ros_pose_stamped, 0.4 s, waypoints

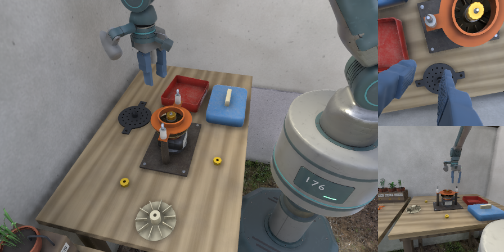R 220 -567 192, 0 0 -100, 98 -18 0, 38. Base. Camera 711 -124 620, -61 -38 -69, -52 85 0
pose: {position: {x: 0.2200, y: -0.5669, z: 0.1916}, orientation: {x: 0.767, y: 0.641, z: 0.001, w: 0.001}}
gripper: {position: 0.0382}
base: {forward: 0.0000, left: 0.0000, turn_left: 0.000}

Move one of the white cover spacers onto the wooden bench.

pose: {position: {x: 0.2031, y: -0.4933, z: 0.1914}, orientation: {x: 0.887, y: 0.462, z: 0.004, w: -0.003}}
base: {forward: 0.0000, left: -0.0001, turn_left: 0.000}
